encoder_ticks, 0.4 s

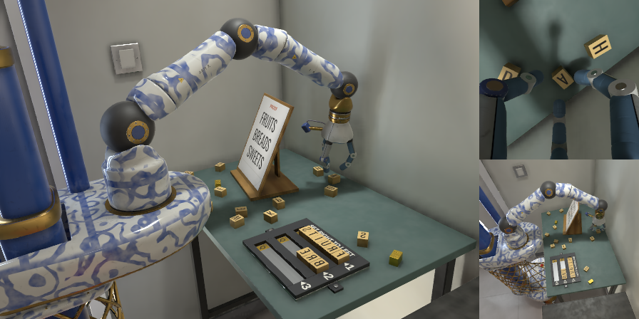R joints -11 58 -22 69 32 60 -38, 644 34 66, -1 16 -99, 94 33 5, 44, tips 0 -30 147, 26 15 146, -26 15 147. Torso joints 531. Base. Camera -68 -804 523, 40 84 -36, 89 -46 -8
1922,2706,1803,2832,2413,2731,1615,44,0,-30,147,26,15,146,-26,15,147,531,0,0,2048

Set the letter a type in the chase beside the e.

1935,2730,1835,2788,2395,2732,1524,44,0,-31,147,26,15,147,-26,15,147,531,0,0,2048
